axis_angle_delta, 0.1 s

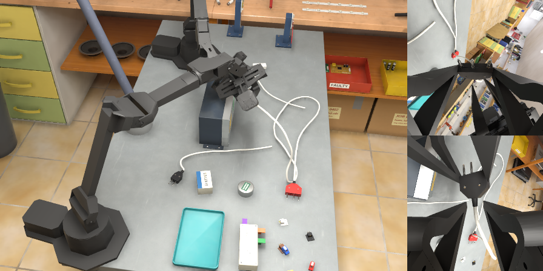R 397 13 223, 30 44 -85, 77 41 49, 25. L 378 57 207, 85 -37 -38, 48 23 85, 48. Camera 597 -1066 1107, -23 68 -69, 95 31 -1

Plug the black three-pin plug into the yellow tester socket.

right position: 0.2 0.6 -1.1; rotation: -0.83 -0.29 -0.48 3.1
left position: 0.0 0.0 0.0; gripper: 4.3
